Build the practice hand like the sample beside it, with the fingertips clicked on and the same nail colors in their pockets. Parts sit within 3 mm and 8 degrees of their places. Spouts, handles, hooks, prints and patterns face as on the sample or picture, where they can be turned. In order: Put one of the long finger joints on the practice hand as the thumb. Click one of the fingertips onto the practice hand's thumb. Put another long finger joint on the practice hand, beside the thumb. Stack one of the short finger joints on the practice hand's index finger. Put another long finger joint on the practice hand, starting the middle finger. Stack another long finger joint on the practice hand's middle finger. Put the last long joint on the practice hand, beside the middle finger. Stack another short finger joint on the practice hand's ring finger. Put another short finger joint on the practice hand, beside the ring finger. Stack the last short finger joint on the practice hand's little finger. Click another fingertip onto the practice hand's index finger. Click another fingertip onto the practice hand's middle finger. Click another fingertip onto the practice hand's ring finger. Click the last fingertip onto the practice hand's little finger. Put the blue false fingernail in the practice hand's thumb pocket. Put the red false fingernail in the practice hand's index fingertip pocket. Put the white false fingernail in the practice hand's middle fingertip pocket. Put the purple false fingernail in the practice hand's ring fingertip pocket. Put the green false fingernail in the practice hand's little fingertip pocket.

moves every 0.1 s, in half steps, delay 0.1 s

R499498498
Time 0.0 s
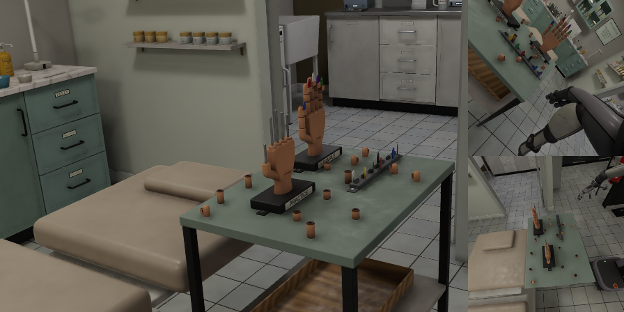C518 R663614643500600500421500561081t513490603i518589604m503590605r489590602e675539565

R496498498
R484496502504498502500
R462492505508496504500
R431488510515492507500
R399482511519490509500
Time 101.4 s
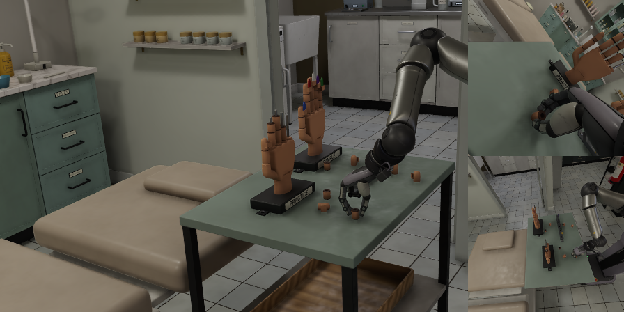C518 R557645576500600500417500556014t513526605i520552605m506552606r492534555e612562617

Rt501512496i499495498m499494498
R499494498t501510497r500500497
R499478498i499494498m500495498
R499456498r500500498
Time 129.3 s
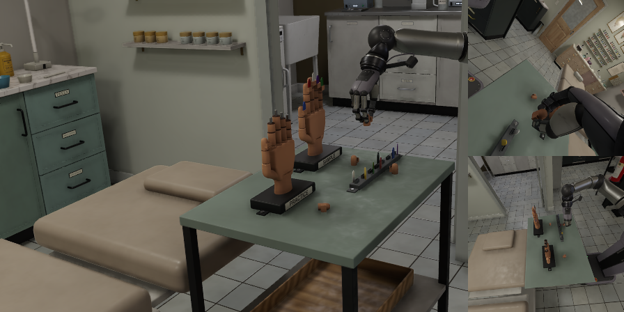C518 R571601618501600500425501434015t513525604i520553605m505552605r492535548e658571629

R386442471501602502500e429440490
R383444471501598502500e412430480
R383448471501596502500e398422468
R380452470502590503500
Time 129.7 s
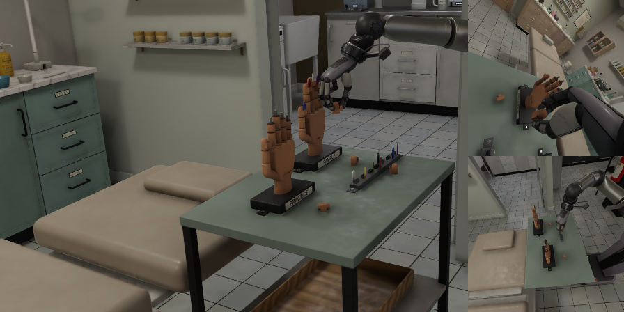C518 R555592614501600500402501481015t513525604i521553605m505552605r492536547e646561627

R380456470502586503500
R377462470503578500500
R380472470503572500500
R392488474503558500500e377480418
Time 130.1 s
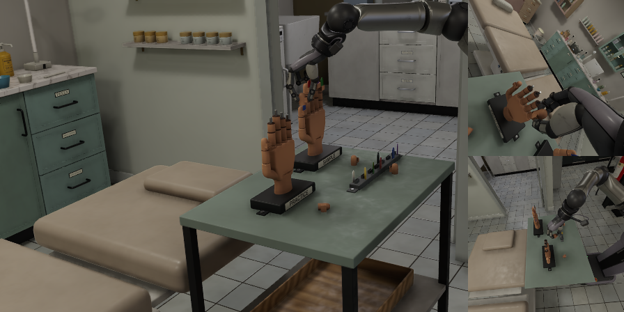C518 R532583608500600499408501538015t513525604i521553605m505552605r492536547e626548617

R413506479503544500500
R443524486503528500500
R473534493
R492528499501506502500
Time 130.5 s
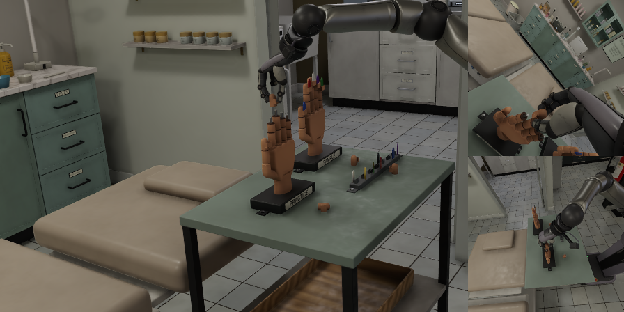C518 R516582604500600499422501562015t513525604i521553605m505552605r492536547e608545605

hold
hold
R500500497t500516495
hold
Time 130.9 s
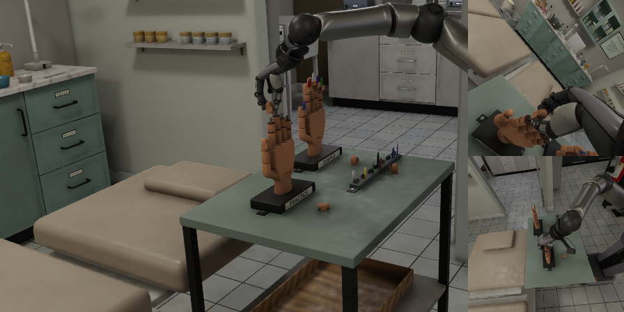C518 R514586604500600500424500565015t513525604i521553605m505552605r492536547e607546604

R500500497t500519493i498491497m500489495
R502506499505498504500t502524490i498488495m499487493
R503512498507498507500t502525489
R503518498507498507500t503526489i498487495m499486493
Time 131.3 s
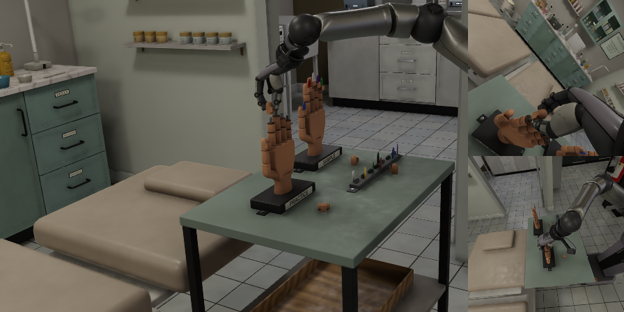C518 R514587604499600500424499565014t512526604i520553605m505552605r492536547e607546604

R503518498
R500518497
R500518497
R499520498496500495500i497488496
